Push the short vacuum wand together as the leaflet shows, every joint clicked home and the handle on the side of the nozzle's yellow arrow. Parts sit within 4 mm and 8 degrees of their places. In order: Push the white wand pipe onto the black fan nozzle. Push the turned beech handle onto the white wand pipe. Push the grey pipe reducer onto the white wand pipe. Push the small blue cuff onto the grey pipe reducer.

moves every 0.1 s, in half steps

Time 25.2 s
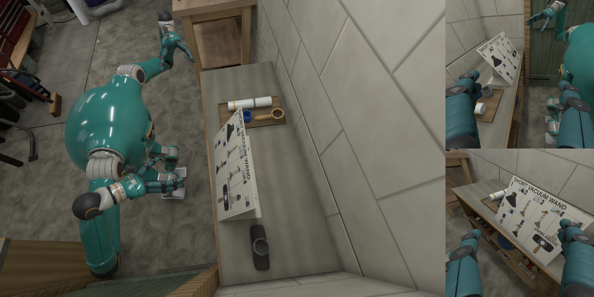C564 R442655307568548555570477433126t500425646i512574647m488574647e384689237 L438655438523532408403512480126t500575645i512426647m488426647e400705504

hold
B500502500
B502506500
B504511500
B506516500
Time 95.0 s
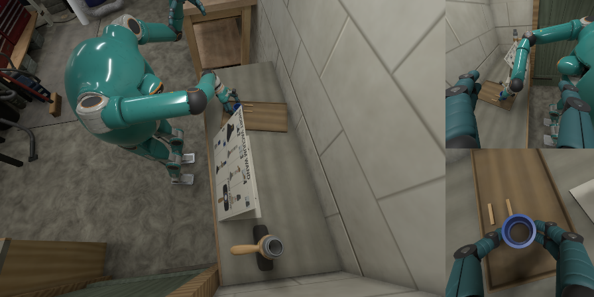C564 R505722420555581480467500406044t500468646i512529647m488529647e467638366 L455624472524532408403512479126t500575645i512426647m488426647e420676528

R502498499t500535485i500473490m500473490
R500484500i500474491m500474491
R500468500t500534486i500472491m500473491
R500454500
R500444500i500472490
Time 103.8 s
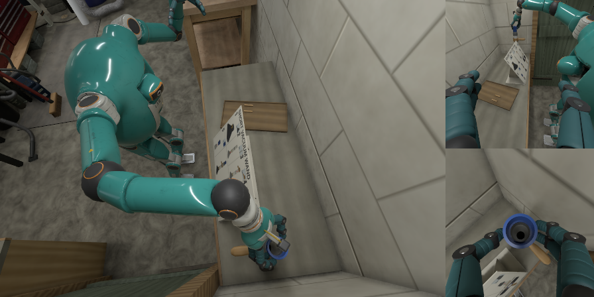C564 R524641249542584465439498420047t500468645i512533647m488532647e426604284 L455624472524532408403512479126t500575645i512426647m488426647e420676528

R501500502t500487500i500511499m500512499
R496490505t500481501i500518500m500518500
R490478506t500484501i500515500
R480464513m500510500
R471454518
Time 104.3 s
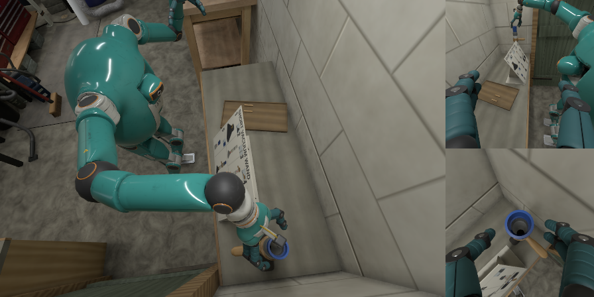C564 R520635251542584465439498420083t500449646i512550647m488549647e424602283 L455624472524532408403512479126t500575645i512426647m488426647e420676528

R458456520
R448468523
R437478524
R428482525
R423484525
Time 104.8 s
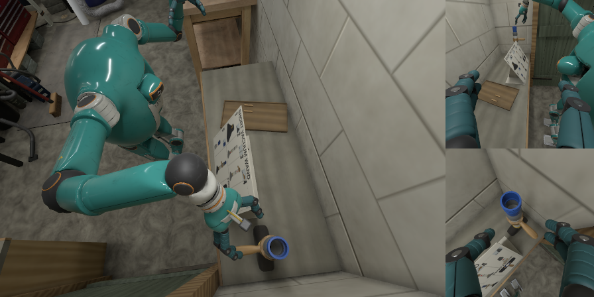C564 R504627258542584465439497421084t500449646i512550647m488550647e409600278 L455624472524532408403512479126t500575645i512426647m488426647e420676528

R425488524
R444492519
R464496514
R481498507
R492498503
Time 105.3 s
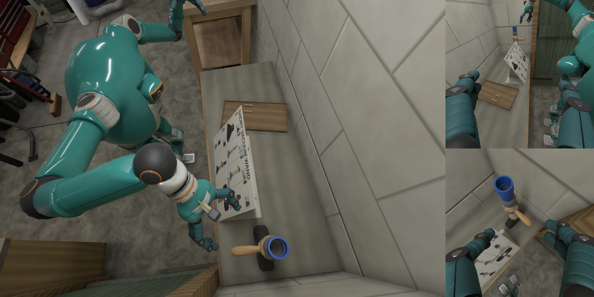C564 R492625261542584465439497421084t500449646i512550647m488550647e397601275 L455624472524532408403512479126t500575645i512426647m488426647e420676528

hold
hold
R500500500
hold
hold
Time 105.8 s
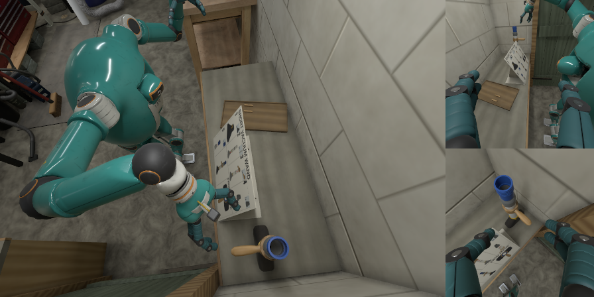C564 R492625261542584465439498421084t500449646i512550647m488550647e397601275 L455624472524532408403512479126t500575645i512426647m488426647e420676528

hold
hold
hold
hold
hold
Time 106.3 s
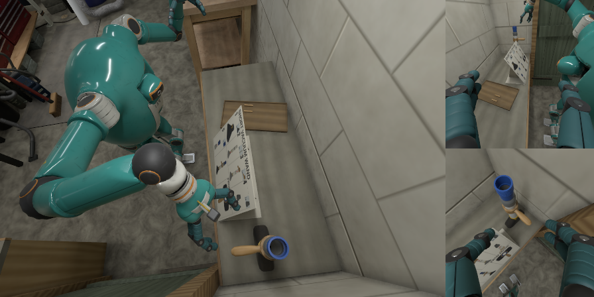C564 R492625261542584465439498421084t500449646i512550647m488550647e397601275 L455624472524532408403512479126t500575645i512426647m488426647e420676528

done
